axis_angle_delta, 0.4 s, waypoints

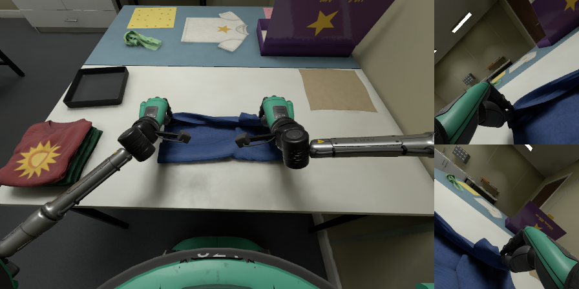R 497 -141 868, 49 -1 -87, 87 0 49, 0, tips 14 40 125, 21 50 126, 4 49 126, -13 47 122, -28 49 109. L 531 163 832, 49 0 -87, -87 -1 -49, 0, tips 15 -38 125, 22 -51 126, 2 -48 125, -12 -47 122, -28 -49 109. Base. Head 0 51. Camera 121 0 1297, 54 0 -84, 0 -100 0

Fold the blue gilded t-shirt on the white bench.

right position: -2.2 0.0 -2.2; rotation: 0.01 -1.00 -0.01 3.9; gripper: 0.1; thumb: 0.5 3.1 -1.5; index: -0.2 -1.8 -0.8; middle: 0.1 -0.9 -0.5; ring: 0.0 0.1 0.0; little: 0.0 0.0 0.0
left position: -0.9 0.0 -0.5; rotation: 0.00 -1.00 -0.01 5.4; thumb: 0.4 -3.5 -1.7; index: -0.3 2.0 -0.9; middle: 0.2 0.8 -0.5; ring: 0.0 -0.1 0.0; little: 0.0 -0.1 0.0
base: 0.1 0.0 0.0
head: 0.0 -0.1
